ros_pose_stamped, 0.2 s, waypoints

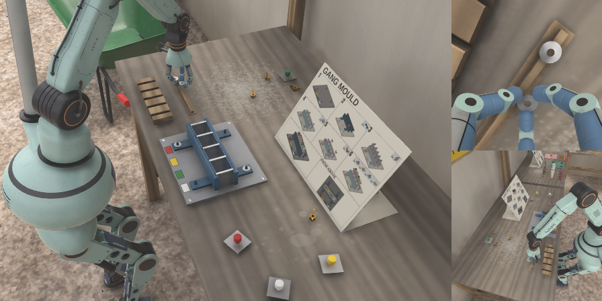R 417 201 37, 0 0 -100, 100 -7 0, 18, tips 0 -14 146, 14 8 146, -19 10 146. Base. Camera -124 -1120 1076, 35 62 -70, 87 -49 0
pose: {position: {x: 0.4175, y: 0.2008, z: 0.0373}, orientation: {x: 0.731, y: 0.682, z: 0.000, w: 0.001}}
gripper: {position: 0.0184}
thumb: {thumb_x: 0.0000, thumb_y: -0.0144, thumb_z: 0.1459}
index: {index_x: 0.0138, index_y: 0.0080, index_z: 0.1458}
middle: {middle_x: -0.0186, middle_y: 0.0102, middle_z: 0.1462}
base: {forward: 0.0000, left: 0.0000, turn_left: 0.000}

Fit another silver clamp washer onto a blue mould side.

pose: {position: {x: 0.4195, y: 0.1512, z: 0.0515}, orientation: {x: 0.677, y: 0.736, z: 0.000, w: 0.001}}
gripper: {position: 0.0041}
thumb: {thumb_x: 0.0000, thumb_y: -0.0071, thumb_z: 0.1423}
index: {index_x: 0.0039, index_y: 0.0028, index_z: 0.1406}
middle: {middle_x: -0.0071, middle_y: 0.0039, middle_z: 0.1408}
